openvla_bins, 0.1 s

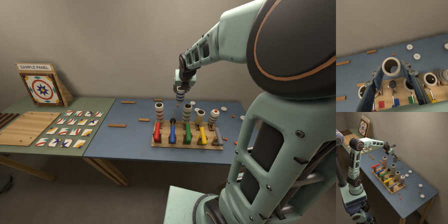R 79 -134 682, 0 17 98, 100 0 0, 53. Base. Camera 675, 0 -70 -72

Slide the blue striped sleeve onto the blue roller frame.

119 137 121 128 127 126 90 128 128 128
